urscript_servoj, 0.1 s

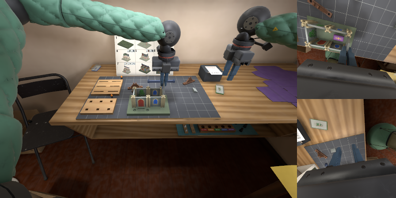R joints 104 51 -90 112 -79 97 -42, 705 -224 182, 1 0 -100, -97 -23 0, 34. L joints 118 35 -109 118 109 -78 90, 639 57 144, 0 0 -100, 22 -98 0, 5. Torso joints 515. Camera 145 17 463, 74 17 -65, 22 -98 0
servoj([1.8068, 0.8947, -1.5649, 1.9612, -1.3768, 1.6869, -0.7243]) # right
rq_move(177) # right
servoj([2.0593, 0.6183, -1.9039, 2.0635, 1.8981, -1.3614, 1.5682]) # left
rq_move(244) # left
set_torso([0.515])

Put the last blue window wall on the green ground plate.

servoj([2.0476, 0.6181, -1.9095, 2.0670, 1.8827, -1.3526, 1.5729]) # left
rq_move(255) # left
